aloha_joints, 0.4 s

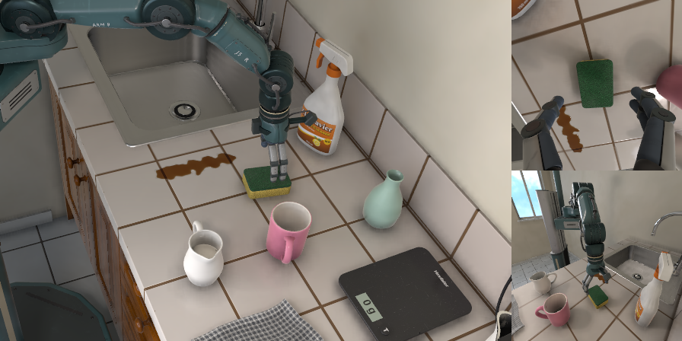R joints 49 24 73 55 2 47 72, 289 -545 87, 5 -8 -100, -83 -55 0, 89, tips 0 -52 122, 10 51 123, -10 51 123. Torso joints 879. Camera -676 -718 1012, 70 15 -70, 32 -94 12
[0.863, 0.418, 1.269, 0.953, 0.039, 0.827, 1.249, 0.84, 0.000, -0.052, 0.122, 0.010, 0.051, 0.123, -0.010, 0.051, 0.123, 0.879]

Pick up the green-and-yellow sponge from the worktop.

[0.880, 0.397, 1.295, 0.916, 0.049, 0.827, 1.219, 0.85, 0.000, -0.052, 0.122, 0.010, 0.052, 0.123, -0.010, 0.052, 0.123, 0.879]
